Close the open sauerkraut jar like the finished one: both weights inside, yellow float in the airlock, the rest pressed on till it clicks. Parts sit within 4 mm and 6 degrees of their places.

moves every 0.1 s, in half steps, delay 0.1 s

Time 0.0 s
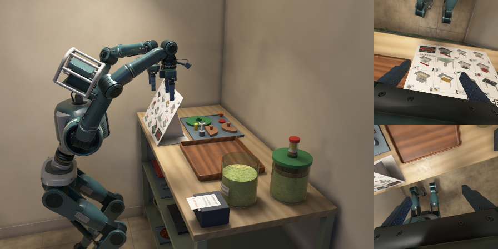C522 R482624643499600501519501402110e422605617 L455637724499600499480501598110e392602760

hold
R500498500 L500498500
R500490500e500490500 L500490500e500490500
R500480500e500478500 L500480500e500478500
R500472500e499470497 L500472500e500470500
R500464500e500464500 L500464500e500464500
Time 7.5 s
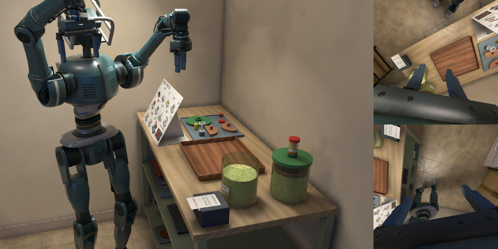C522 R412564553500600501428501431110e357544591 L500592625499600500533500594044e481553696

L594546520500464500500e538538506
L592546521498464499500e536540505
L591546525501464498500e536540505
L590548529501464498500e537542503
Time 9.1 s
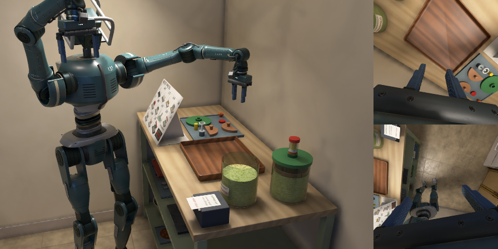C522 R412564553500600501428501431110e357544591 L566638666500600500429500571044e504588709

L525554586500464500500e505534563
L520554588500464500500
L516552589500464500500
L509550591500464500500
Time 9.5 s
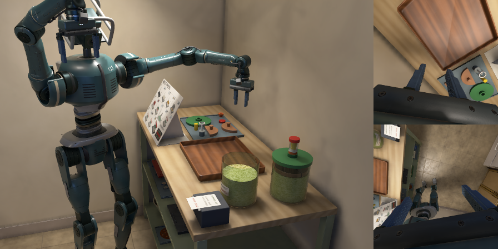C522 R412564553500600501428501431110e357544591 L570650686500600500412500548044e505594722

L504548592498464499500e490530570
L502548593500466500500
L499548594500464500500
L495546593500464500500
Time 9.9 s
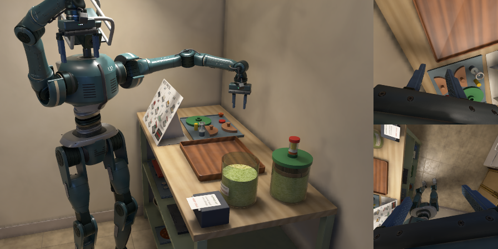C522 R412564553500600501428501431110e357544591 L570661707500600500403500522044e502601737

L494544592500464500500
L491546594500464500500
L489546595500464500500
L487546593500464500500
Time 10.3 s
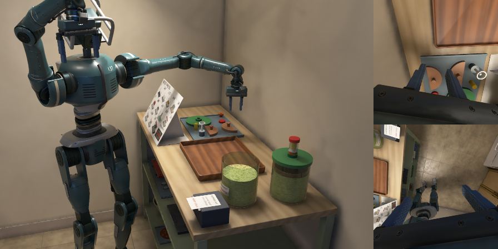C522 R412564553500600501428501431110e357544591 L568671727500600499400500495044e497606748

L487546593500464500500
L487546593500464500500
L487546588500466500500
L491540568501474498500
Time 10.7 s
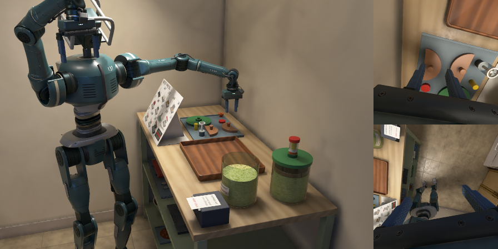C522 R412564553500600501428501431110e357544591 L565682748500600499405499468044e493610756

L494532544501482498500
L497518522502490501500
hold
L501500498500500500500
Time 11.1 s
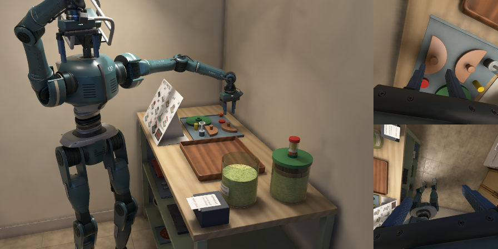C522 R412564553500600501428501431110e357544591 L564686754500600500409500459044e492611756

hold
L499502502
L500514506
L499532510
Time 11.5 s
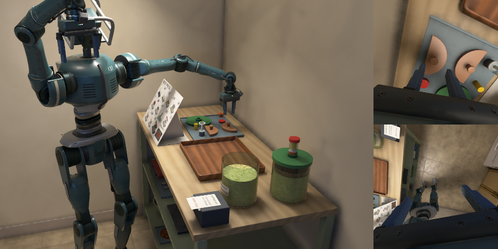C522 R412564553500600501428501431110e357544591 L564687754500600500409500459044e492611756

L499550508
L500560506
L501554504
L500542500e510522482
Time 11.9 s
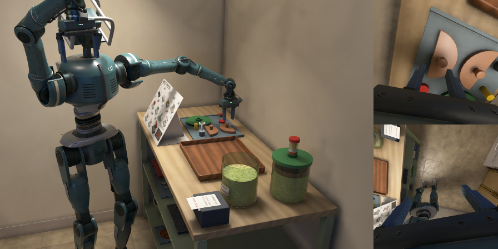C522 R412564553500600501428501431110e357544591 L564699756500600500409500459044e496614751

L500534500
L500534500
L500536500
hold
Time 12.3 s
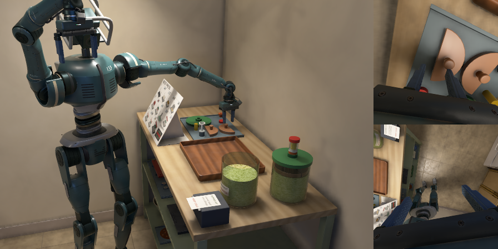C522 R410564553501600501428501431110e357544591 L564700756501600498409500459044e497616749

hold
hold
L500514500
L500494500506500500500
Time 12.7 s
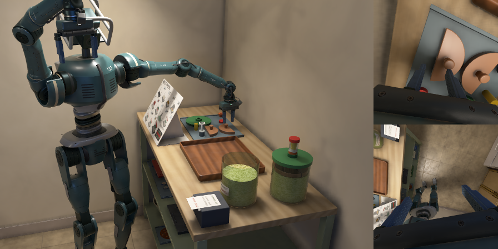C522 R411564553501600501427501431110e357544591 L564700756499600498409499459044e496616750

L500476500505492497500
L496464494505482497500
L489472482503472499500
L485490474502468501500
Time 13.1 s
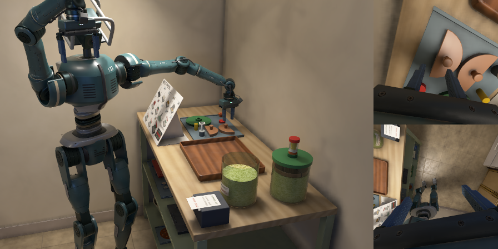C522 R411564553500600501428501431110e357544591 L563695754500600501415500448044e493613755

L485508476502468501500
L488518479500472500500
L492526491500480500500
L497532497500490500500
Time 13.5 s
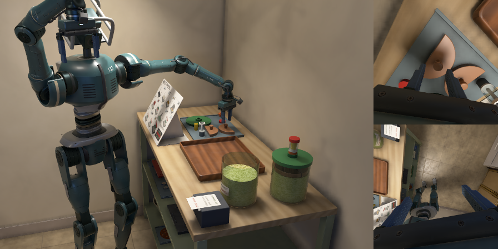C522 R412564553500600501428501431110e357544591 L560698750500600502427501432044e492613756

L500532500
L500528500
L500516500
hold
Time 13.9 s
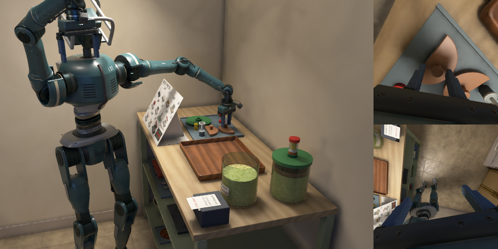C522 R412564553500600501428501431110e357544591 L560704750500600502428501431044e494614753

hold
hold
L500500500500500500470
hold
hold
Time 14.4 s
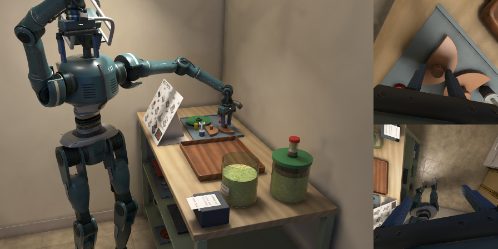C522 R412564553500600501428501431110e357544591 L560704750500600502428501431034e494614753

hold
hold
hold
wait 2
L502480494500496500500
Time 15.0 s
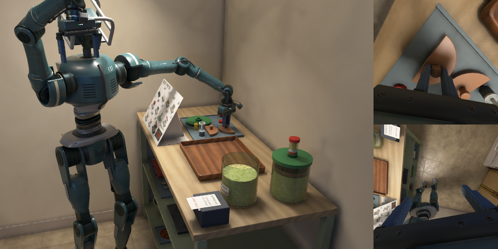C522 R412564553500600501428501431110e357544591 L560704750500600502428501431023e494614753

L505458485500492500500
L512442457500488500500
L517434434500484500500
L522440417500482500500
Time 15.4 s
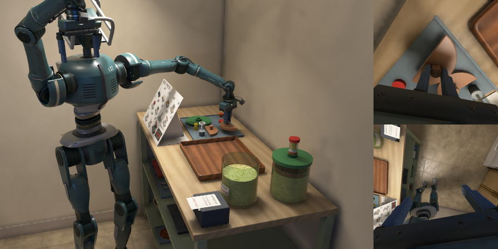C522 R412564554500600501428501431110e357544591 L562693741499600502434501424023e494612754

L525450409498482499500
L523460402498482499500
L523466402501482498500
L521470402501482498500e526486437
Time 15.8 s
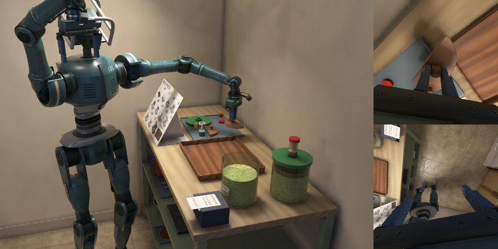C522 R412564553500600501428501431110e357544591 L568684721499600502446501416023e500610744

L517472400498482499500e528484431
L513472399498482499500
L510472398500484500500
L506472397498484499500
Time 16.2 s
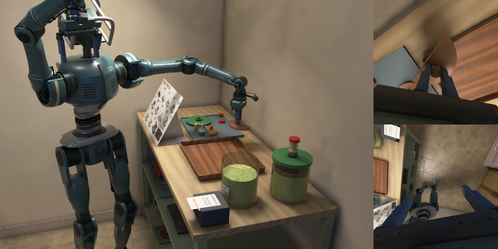C522 R412564553500600501428501431110e357544591 L571678698499600501458501409023e505608728

L501472399499482497500
L494472400501482498500
L490470400500482500500
L482472400498482499500
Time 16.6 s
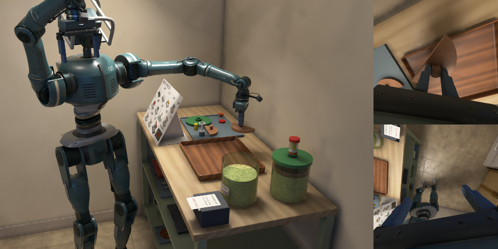C522 R412564553500600501428501431110e357544591 L571672676500600501471501404023e507606713

L475472402498482499500
L468470404500484500500
L462470408500484500500
L455472410498482499500
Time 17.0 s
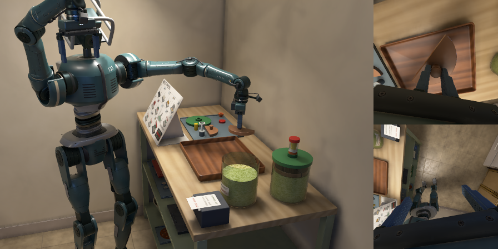C522 R412564553500600501428501431110e357544591 L564666655500600501484501401023e507603702

L448472412498482499500
L443472415500482500500
L438472417499482502500e488476458
L435472422497482501500
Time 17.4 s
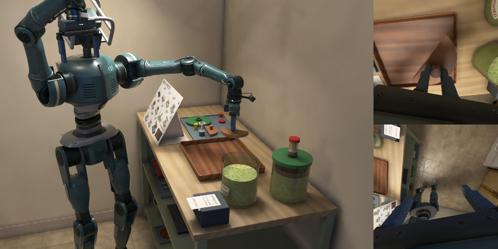C522 R412564553500600501428501431110e357544591 L552661635499600500498500400023e505599693

L431474426498482499500
L428474429500482500500
L428474431500482500500
L426474430500482500500
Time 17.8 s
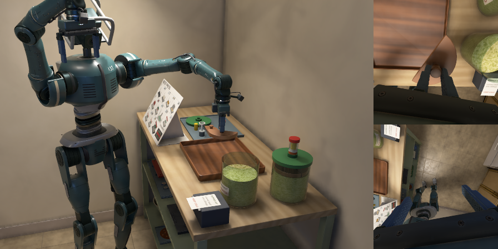C522 R412564553500600501428501431110e357544591 L537655619500600500512500401023e502595685

L423474431500482500500
L422476435500484500500
L425478438499484502500
L441480449499486502500
